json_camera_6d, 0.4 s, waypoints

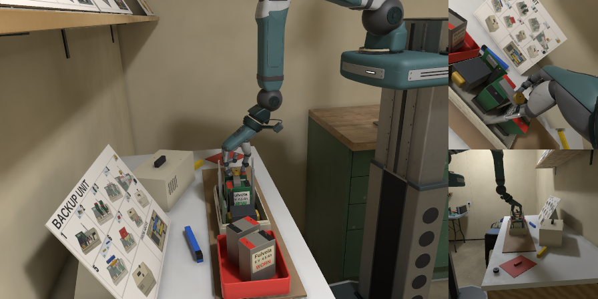R 37 63 1105, 4 93 36, -96 13 -25, 17, tips 10 24 124, 21 68 126, 7 45 72. Camera 587, -5 -94 -35
{"arm": {"position": [0.037, 0.063, 1.105], "rotation": [0.278, 0.338, -0.899, -0.960, 0.132, -0.247], "gripper": 0.017, "thumb": [0.010, 0.024, 0.124], "index": [0.021, 0.068, 0.126], "middle": [0.007, 0.045, 0.072]}}

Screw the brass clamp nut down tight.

{"arm": {"position": [0.037, 0.062, 1.105], "rotation": [0.274, 0.337, -0.901, -0.961, 0.134, -0.242], "gripper": 0.000, "thumb": [0.005, 0.040, 0.123], "index": [0.026, 0.052, 0.123], "middle": [0.007, 0.045, 0.071]}}
